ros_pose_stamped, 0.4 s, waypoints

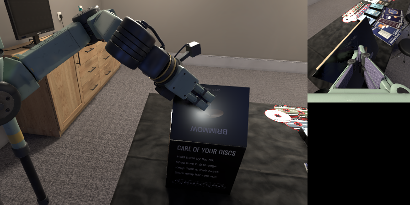R 745 101 295, 66 41 -62, 53 -85 0, 0. Camera 669 -347 531, -10 86 -49, 99 14 3
pose: {position: {x: 0.7449, y: 0.1011, z: 0.2953}, orientation: {x: -0.866, y: -0.247, z: -0.418, w: 0.120}}
gripper: {position: 0.0000}

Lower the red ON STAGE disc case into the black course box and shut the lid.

pose: {position: {x: 0.7564, y: 0.1583, z: 0.2483}, orientation: {x: -0.876, y: -0.230, z: -0.411, w: 0.107}}
